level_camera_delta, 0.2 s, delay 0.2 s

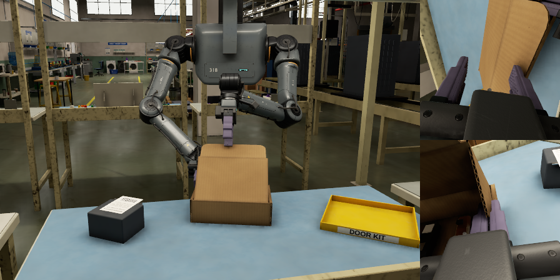R -40 420 1161, -11 16 -98, -99 2 11, 6. L 59 274 1175, -6 83 -56, 9 56 82, 62. Base. Camera 513, 0 23 97, 100 0 0

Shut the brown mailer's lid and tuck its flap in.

R501498500500500500498 L501548499515500499501 B500500500
